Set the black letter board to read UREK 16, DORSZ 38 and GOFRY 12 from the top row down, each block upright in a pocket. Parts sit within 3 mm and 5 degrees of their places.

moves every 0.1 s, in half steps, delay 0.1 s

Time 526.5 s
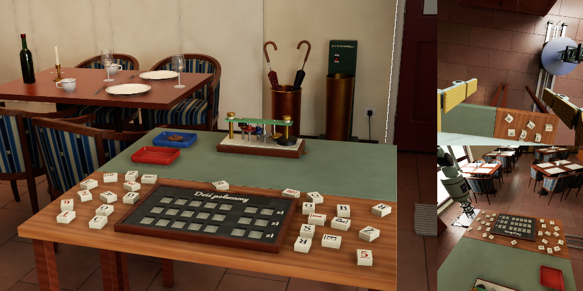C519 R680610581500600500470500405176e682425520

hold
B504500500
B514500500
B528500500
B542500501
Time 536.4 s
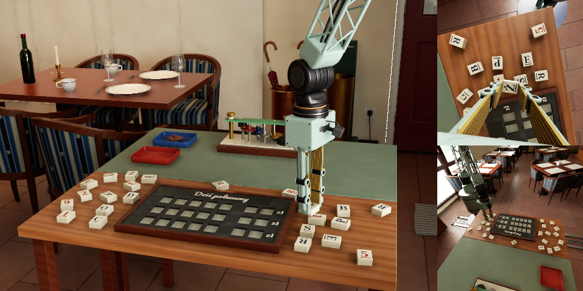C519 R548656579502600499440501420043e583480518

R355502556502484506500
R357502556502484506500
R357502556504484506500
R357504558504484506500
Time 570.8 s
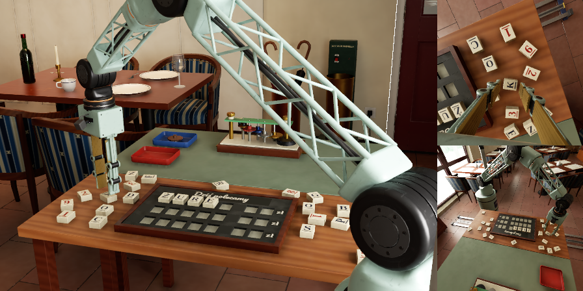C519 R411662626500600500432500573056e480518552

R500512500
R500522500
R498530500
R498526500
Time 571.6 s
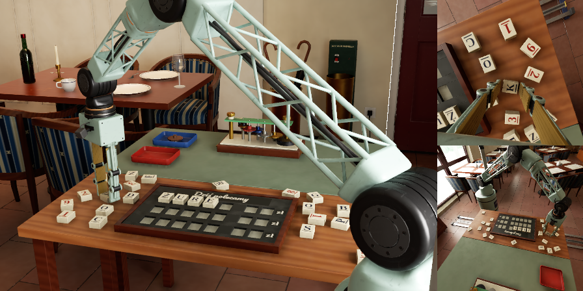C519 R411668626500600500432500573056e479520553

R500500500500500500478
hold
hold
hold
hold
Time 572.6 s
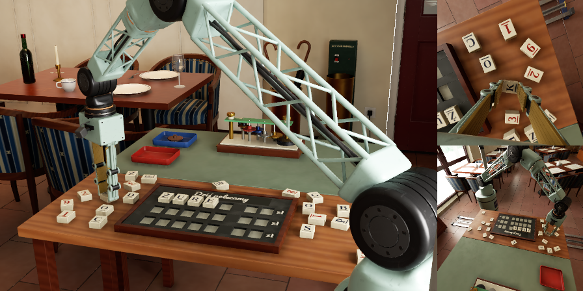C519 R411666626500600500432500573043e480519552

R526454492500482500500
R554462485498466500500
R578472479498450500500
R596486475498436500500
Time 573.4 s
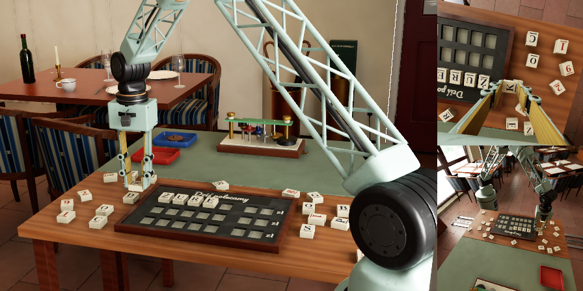C519 R440656618498600500401498512043e500495546

R612500470498426496500
R612498470498426496500
R610498472498426496500
R608500472498428496500
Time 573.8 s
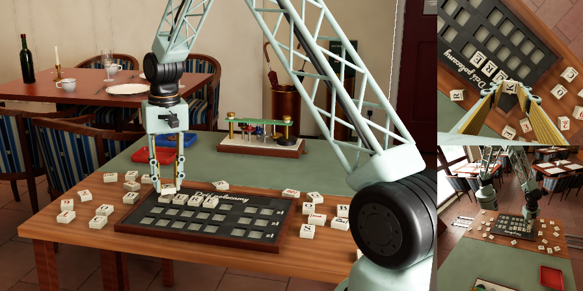C519 R464656612498600500409498459043e513486543

R608500472498428494500
R604500472498428496500
R600500473498432496500
R590502475498440496500
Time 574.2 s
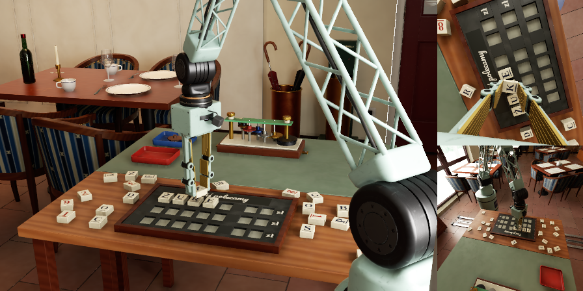C519 R485656606498600500441499419043e524479541

R570506481500454496500
R548514487500468496500
R528520492498480496500
R514524498498490496500
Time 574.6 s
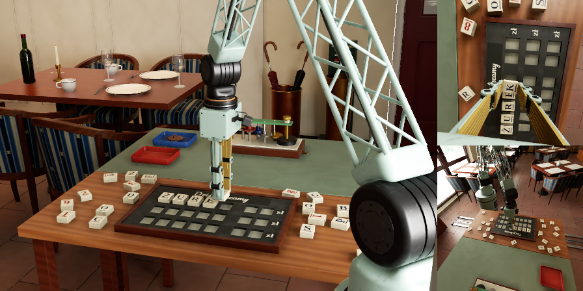C519 R499658602499600500468500405043e530477541

R504520500
R500514502
R500506500
hold
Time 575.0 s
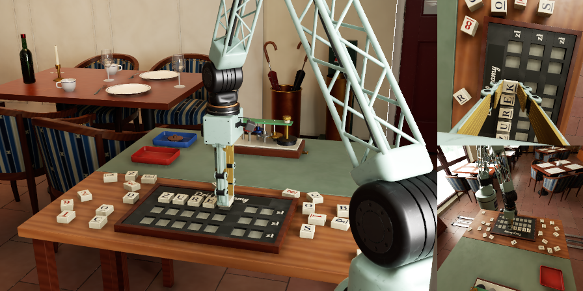C519 R500661602501600499470499404043e528479543

hold
hold
hold
R500504502
R500506502
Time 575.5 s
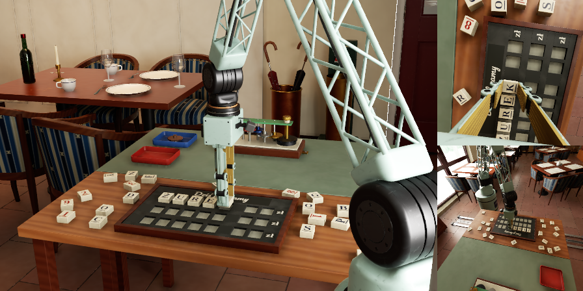C519 R500662602501600499470499405043e528479544

R500508502
R500510500
R500512500
R500510500
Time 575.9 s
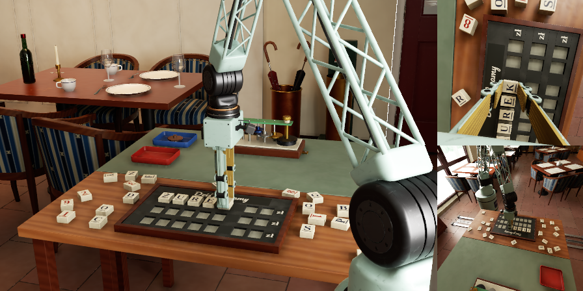C519 R500664602501600499470499405043e528480545

R500506500502500502500
hold
hold
hold
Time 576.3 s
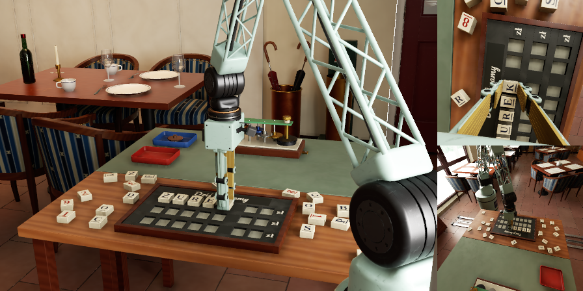C519 R500665602499600500470500405043e528480545

hold
R498500500500498500510
R498500500500498500507
hold
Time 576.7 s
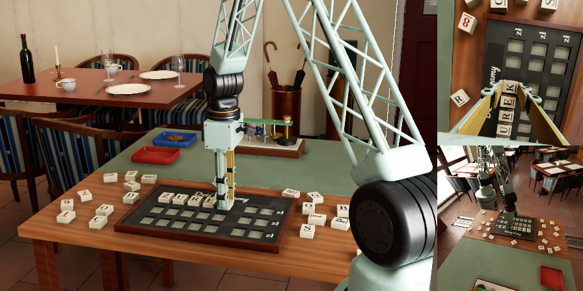C519 R500665602501600500471500404043e528481545

R500500500
hold
R500490500
R500478500
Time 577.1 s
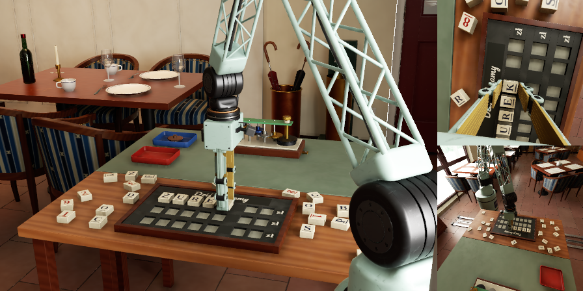C519 R500664602500600500471500404050e528480545

R508470498500508500500
R522474494500516500500
R546480487498534500500
R572486477498552500500
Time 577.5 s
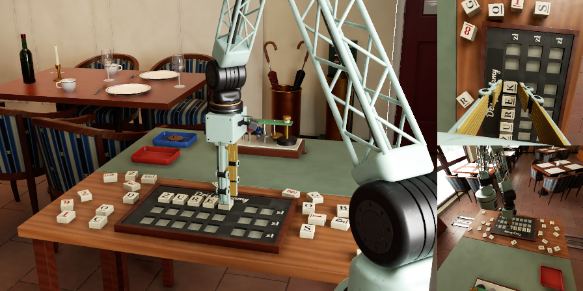C519 R503659601500600500464500407050e530477542

R596492471500572500500
R611496466500582498500
R619498464498588498500
R621502466498590498500
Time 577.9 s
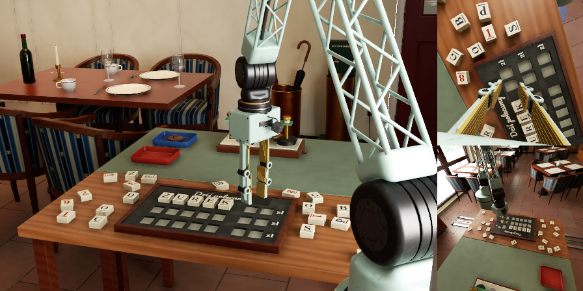C519 R523658595499600500422499437050e542472539

R623502464498590496500
R621504464498590496500
R612508468498584496500
R600514469498574496500
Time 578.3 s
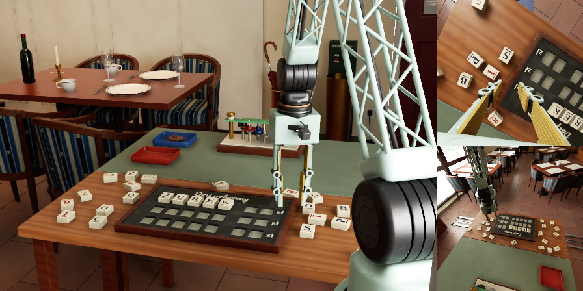C519 R550658587498600500400498505050e560467537

R574518477496556494500
R548516485498536494500
R524512494498518496500
R508506498
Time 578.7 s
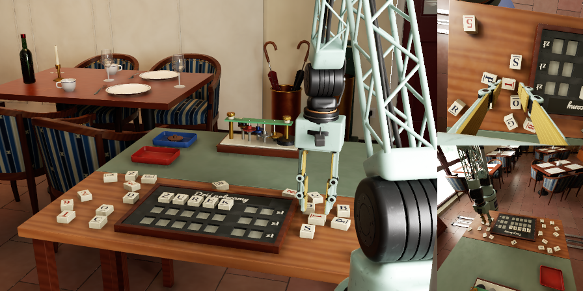C519 R561661583498600500406499533050e566468538

hold
hold
R500510498500500498500
R500522498
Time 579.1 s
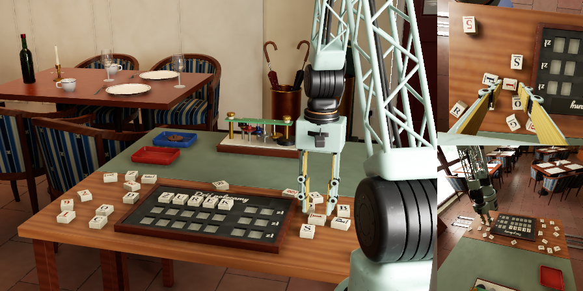C519 R562662583499600499406500534050e566469539

R500528498
R500526500
R500516500
hold
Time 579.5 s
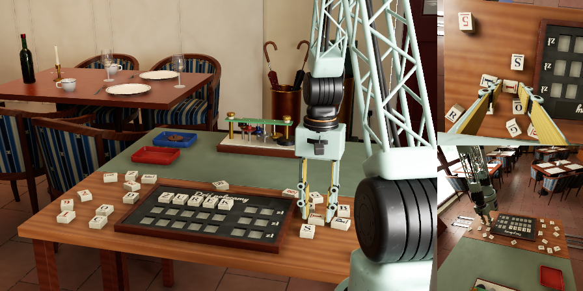C519 R562668583500600499406500534050e565472544

hold
R500500500
R500500500500500500484
hold
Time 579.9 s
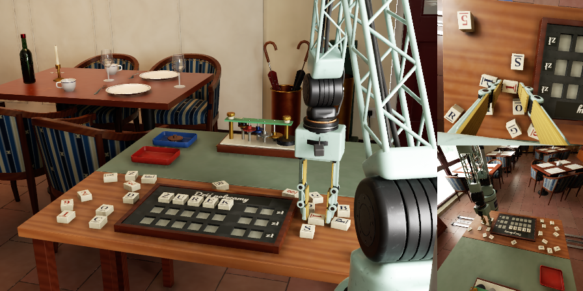C519 R562667583500600499406500534050e565472544

R500500500
hold
hold
hold
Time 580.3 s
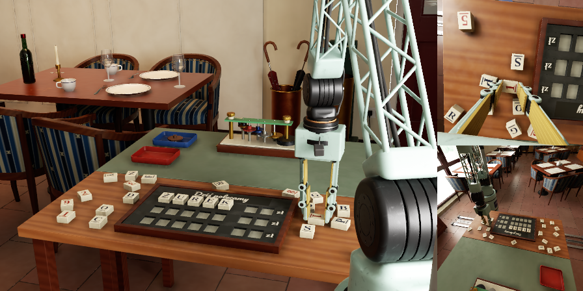C519 R562667583500600499406500534043e565472544

R500498500
R500486500
R500470500
R492456502500492500500
R482454506500480500500
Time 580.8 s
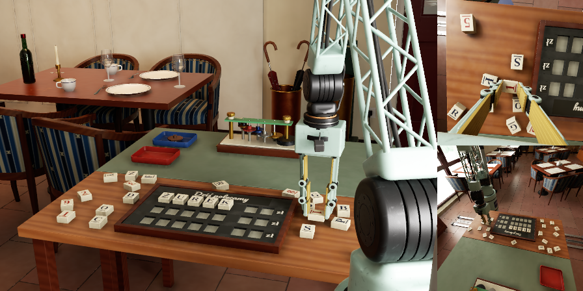C519 R562663583500600500406500534043e566470541

R464460511500462500500
R448474517500446500500
R432488519498430500500
R422496523500420502500
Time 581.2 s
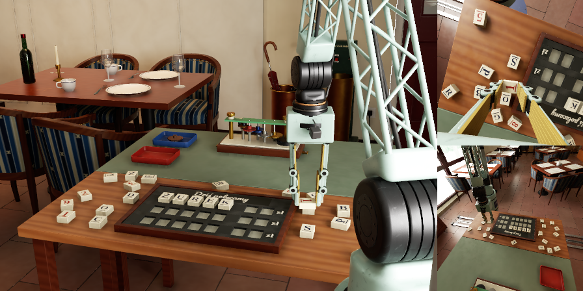C519 R551656586501600499400501496043e560466534

R418502525500416504500
R420500525500416504500
R420502523500416504500
R420500523500418504500
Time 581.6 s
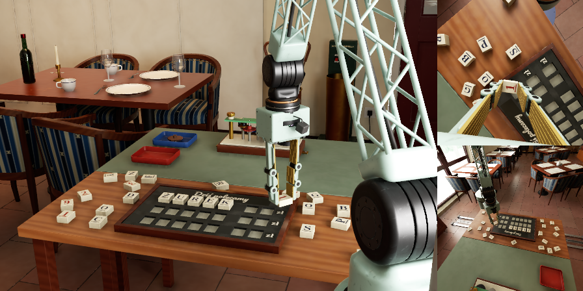C519 R537656591502600499416501446043e552468536

R426502523502422504500
R434502519500430504500
R448506515500446506500
R462512511500462504500
